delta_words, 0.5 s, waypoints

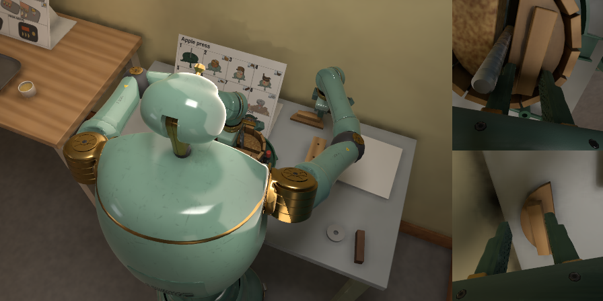R 337 1164 940, 8 98 19, -37 21 -91, 38. L -4 1074 714, -1 100 -1, -39 -1 -92, 28. Base. Camera 2015, -2 84 55, 100 2 0

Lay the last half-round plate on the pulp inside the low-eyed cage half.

R left 20 down 54 away 9 cw 1 L left 52 up 71 away 19 ccw 4 B500500500
